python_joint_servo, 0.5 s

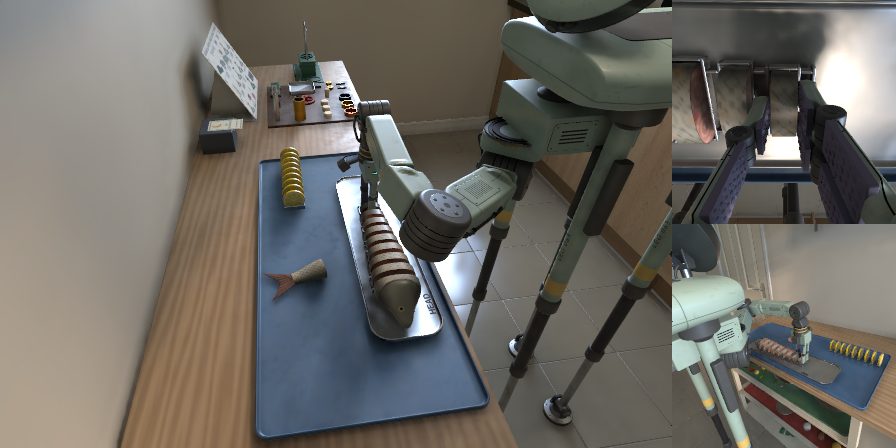R joints -49 100 73 138 71 93 -91, 511 -117 44, 0 -1 -100, 0 -100 1, 20. Torso joints 563. Base. Camera 708 758 700, -9 -77 -63, -99 14 -2
arm.servo_j([-0.855, 1.748, 1.272, 2.403, 1.233, 1.630, -1.588])
arm.gripper.move(0.020)
torso.move(0.563)
base.move(0.000, 0.000, 0.000)

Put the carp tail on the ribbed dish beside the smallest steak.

arm.servo_j([-0.859, 1.764, 1.233, 2.387, 1.195, 1.648, -1.579])
arm.gripper.move(0.024)
